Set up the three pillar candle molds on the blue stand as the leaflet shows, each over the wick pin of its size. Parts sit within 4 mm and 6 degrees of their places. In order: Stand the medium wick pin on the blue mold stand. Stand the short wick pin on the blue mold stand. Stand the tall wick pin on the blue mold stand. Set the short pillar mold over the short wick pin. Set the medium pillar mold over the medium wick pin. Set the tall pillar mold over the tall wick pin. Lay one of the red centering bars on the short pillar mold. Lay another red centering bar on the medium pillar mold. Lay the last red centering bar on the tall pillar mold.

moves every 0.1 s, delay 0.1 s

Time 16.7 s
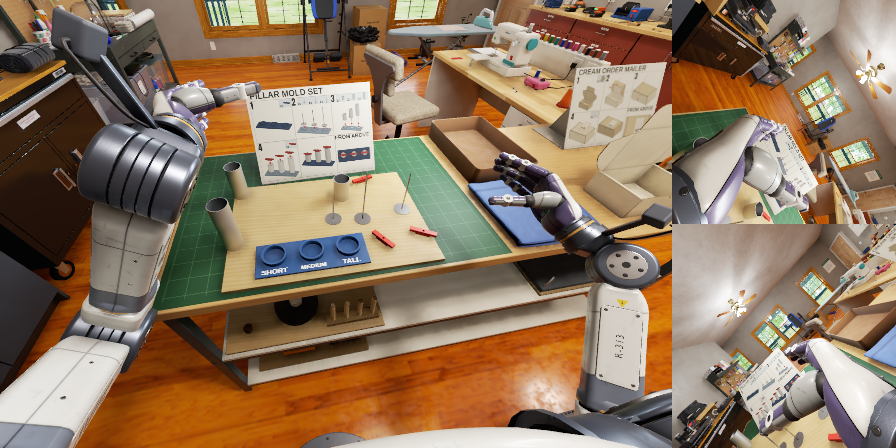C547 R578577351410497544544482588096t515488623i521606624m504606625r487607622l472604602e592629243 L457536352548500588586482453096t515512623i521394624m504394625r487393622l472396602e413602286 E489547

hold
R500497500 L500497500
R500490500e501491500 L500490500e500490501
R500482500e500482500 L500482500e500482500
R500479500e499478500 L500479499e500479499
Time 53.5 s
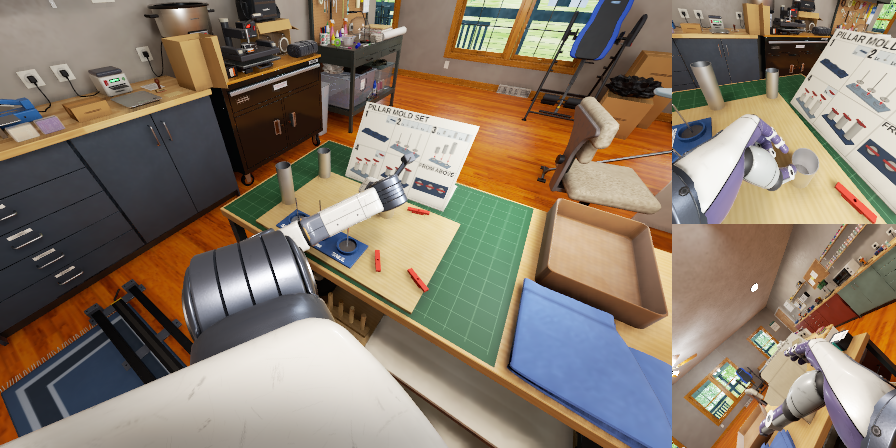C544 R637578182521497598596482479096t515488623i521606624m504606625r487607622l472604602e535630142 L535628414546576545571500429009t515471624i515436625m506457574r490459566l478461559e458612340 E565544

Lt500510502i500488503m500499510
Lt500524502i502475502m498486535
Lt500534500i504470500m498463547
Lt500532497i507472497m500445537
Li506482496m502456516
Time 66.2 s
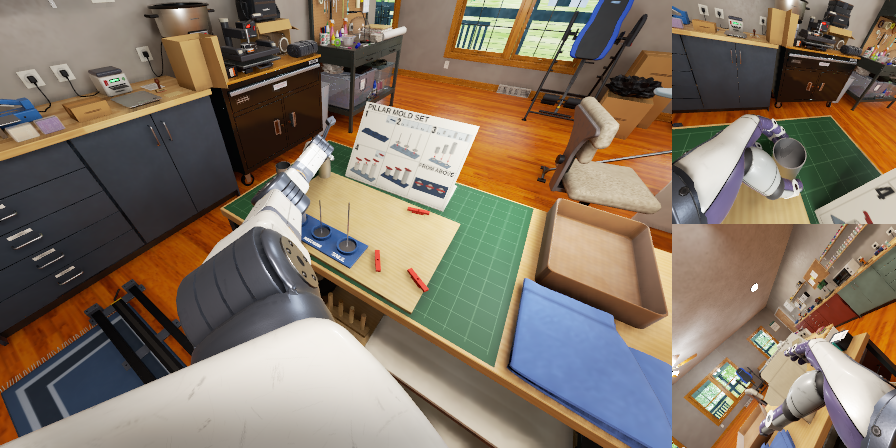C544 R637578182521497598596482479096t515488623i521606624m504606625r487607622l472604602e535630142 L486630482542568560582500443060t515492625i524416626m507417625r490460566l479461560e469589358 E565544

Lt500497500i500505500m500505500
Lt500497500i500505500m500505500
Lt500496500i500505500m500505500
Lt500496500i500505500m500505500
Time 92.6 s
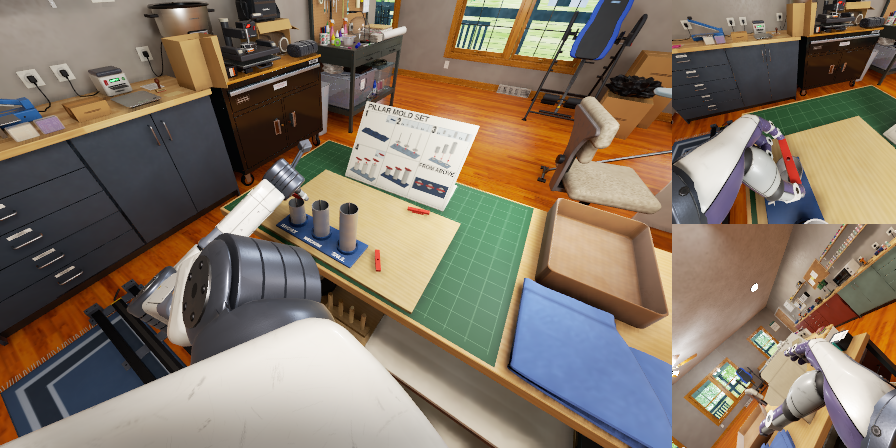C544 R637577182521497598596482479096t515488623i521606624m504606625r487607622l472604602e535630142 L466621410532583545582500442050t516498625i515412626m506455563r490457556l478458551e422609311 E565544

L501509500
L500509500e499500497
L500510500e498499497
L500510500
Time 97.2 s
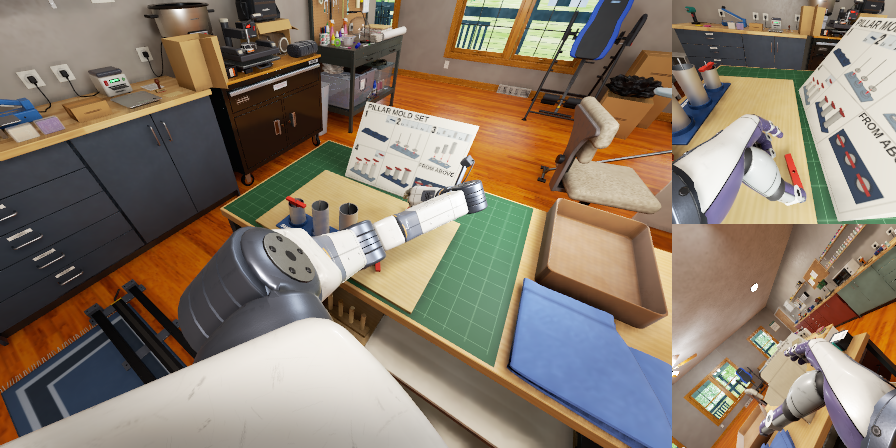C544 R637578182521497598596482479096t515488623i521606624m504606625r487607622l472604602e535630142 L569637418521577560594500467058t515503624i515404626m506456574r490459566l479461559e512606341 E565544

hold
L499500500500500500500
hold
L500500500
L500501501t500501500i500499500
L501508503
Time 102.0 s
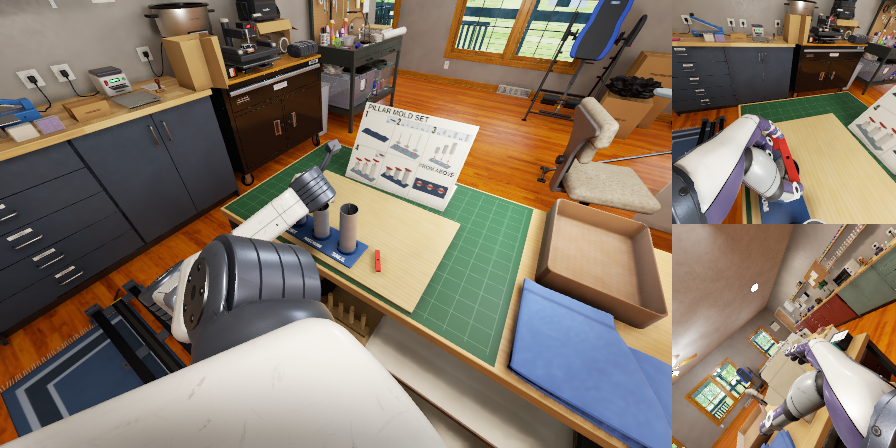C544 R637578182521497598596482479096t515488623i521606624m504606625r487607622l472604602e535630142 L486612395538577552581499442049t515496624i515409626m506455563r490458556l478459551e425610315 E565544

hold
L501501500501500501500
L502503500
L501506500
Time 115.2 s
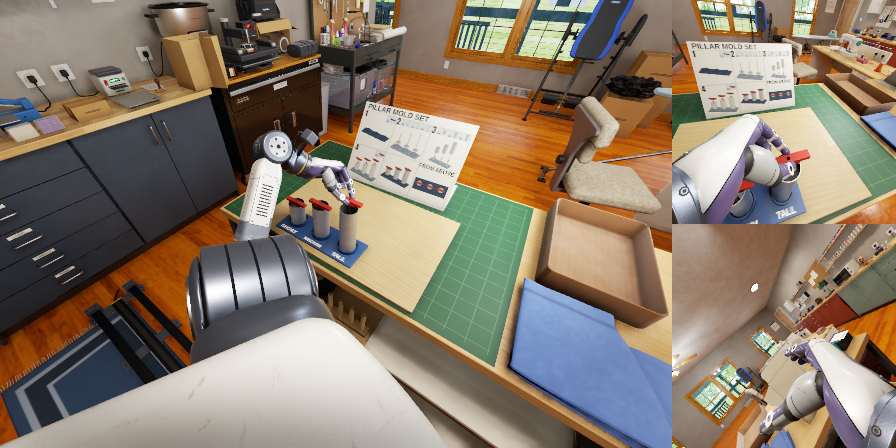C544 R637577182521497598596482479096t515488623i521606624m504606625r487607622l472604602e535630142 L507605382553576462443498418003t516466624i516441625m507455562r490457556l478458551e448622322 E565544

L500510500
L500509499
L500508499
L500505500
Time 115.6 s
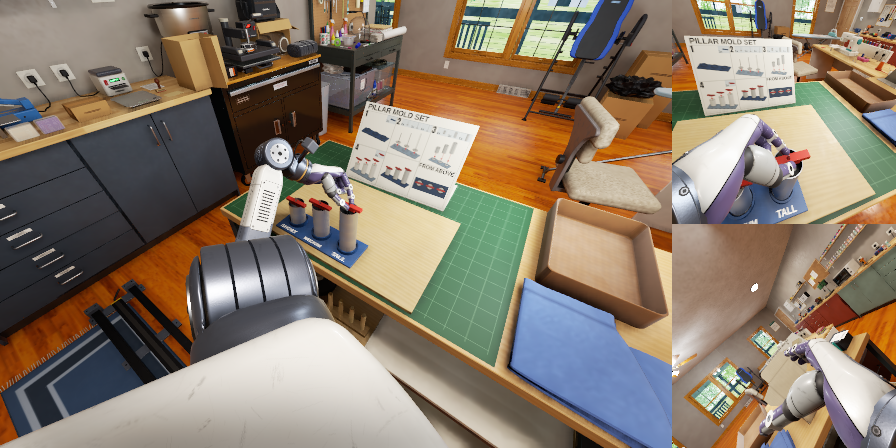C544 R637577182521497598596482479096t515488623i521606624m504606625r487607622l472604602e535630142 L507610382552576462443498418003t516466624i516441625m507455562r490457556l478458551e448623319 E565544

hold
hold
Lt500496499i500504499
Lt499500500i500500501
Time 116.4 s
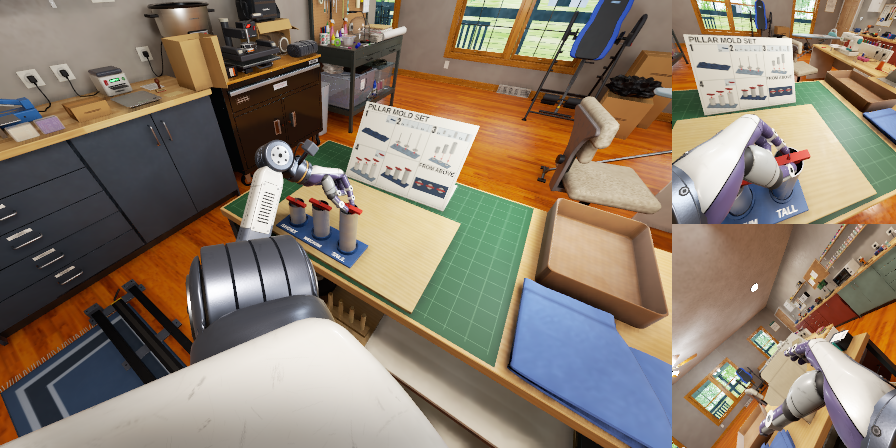C544 R637577182521497598596482479096t515488623i521606624m504606625r487607622l472604602e535630142 L506611382552576462443498418008t516469625i515438626m507455562r490457556l478458551e448623319 E565544

Li500497500m500501505r500502506l500501504
Lt499501500m499501508r500501504l501501503
L500495500l500499504
L500486500i500498500m500500505r500500502l501501504
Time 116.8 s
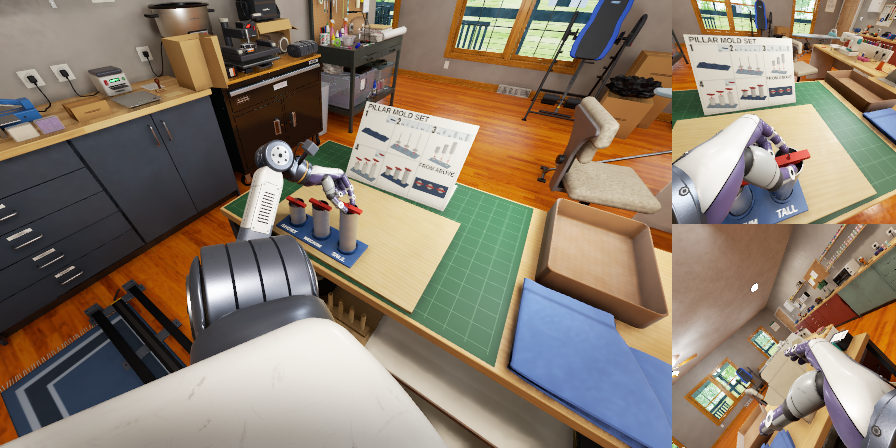C544 R637577182521497598596482479096t515488623i521606624m504606625r487607622l472604602e535630142 L506610382552576462443498418011t515472624i515435625m506457570r490460561l478460555e448623319 E565544

L494476498m500500502r500500502l501501504
L485468495i500501500m500500502r500500502e481484509
L476466492r500500502l500500501e467477506
L471464490r500500502e465475503
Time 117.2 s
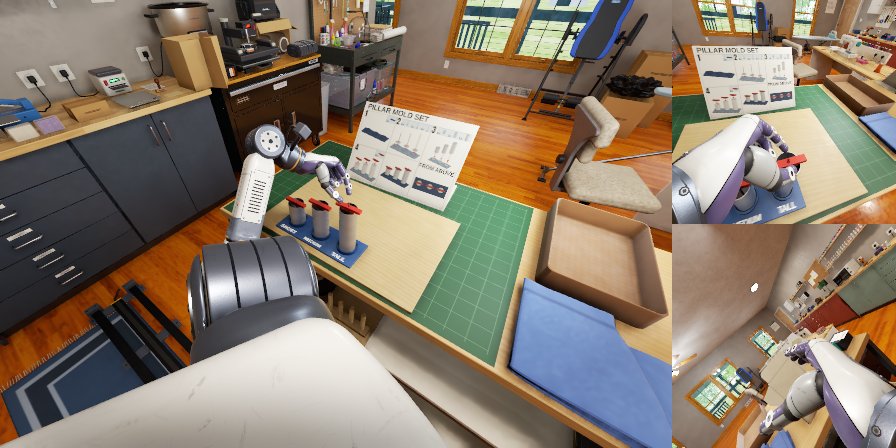C544 R637578182521497598596482479096t515488623i521606624m504606625r487607622l472604602e535630142 L500597380552576462443498418012t515472625i515434626m506457574r490460564l479461559e440617323 E565544

L469464489r500500502e467475501
L470465490e468473499
L474470491e474476499
L479476492e482482499
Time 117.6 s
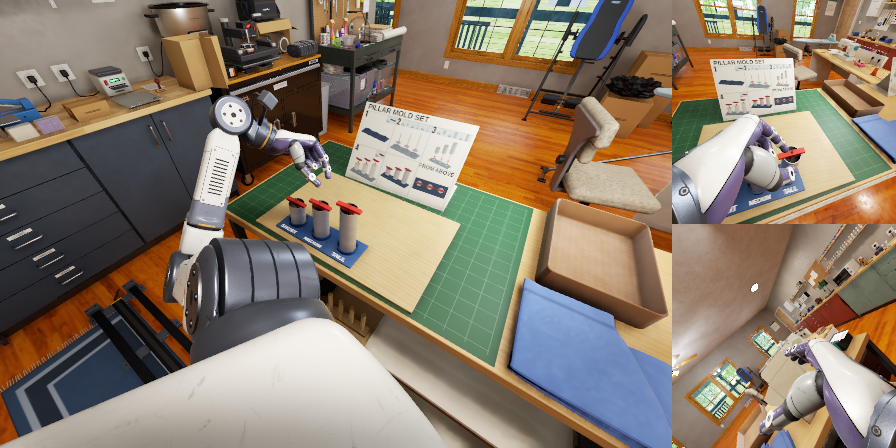C544 R637578182521497598596482479096t515488623i521606624m504606625r487607622l472604602e535630142 L488583375552576462443498418011t515472625i516435626m506457574r490460566l479461559e427606322 E565544

L485484495e488488499
L494493498e494495499
L499499500
hold
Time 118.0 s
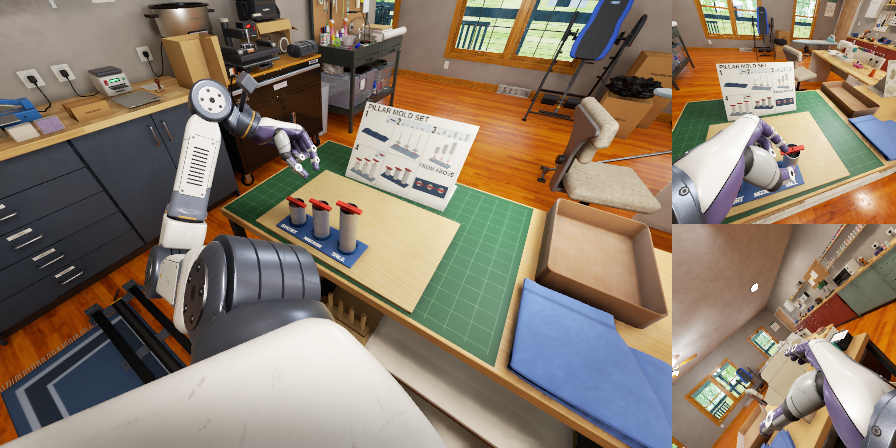C544 R637578182521497598596482479096t515488623i521606624m504606625r487607622l472604602e535630142 L484578374553576462443498418011t515472625i516435626m506457574r490460566l479461559e423603322 E565544

hold
hold
hold
hold
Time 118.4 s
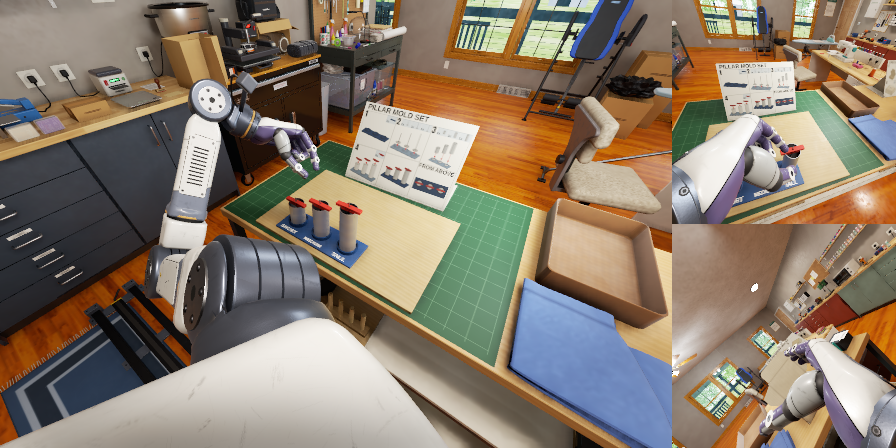C544 R637578182521497598596482479096t515488623i521606624m504606625r487607622l472604602e535630142 L484578374552576462443498418011t515472625i516435626m506457574r490460566l479461559e423603322 E565544

hold
hold
hold
hold
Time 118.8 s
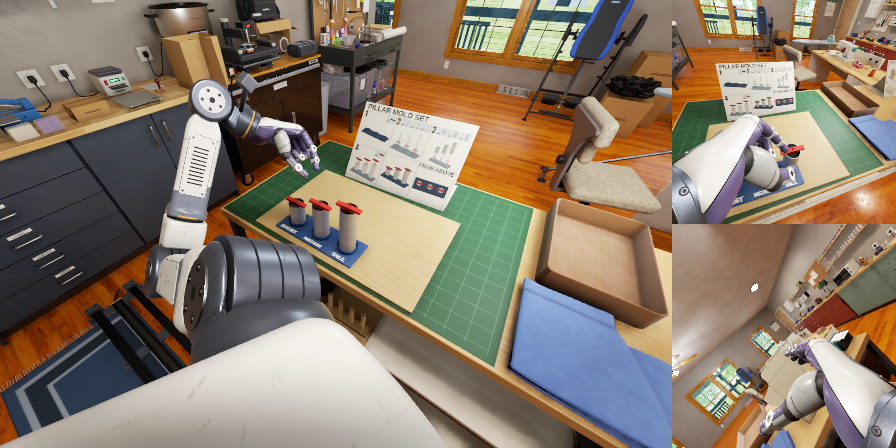C544 R637578182521497598596482479096t515488623i521606624m504606625r487607622l472604602e535630142 L484578374552576462443498418011t515472625i516435626m506457574r490460566l479461559e423603322 E565544

hold
hold
hold
hold
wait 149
done
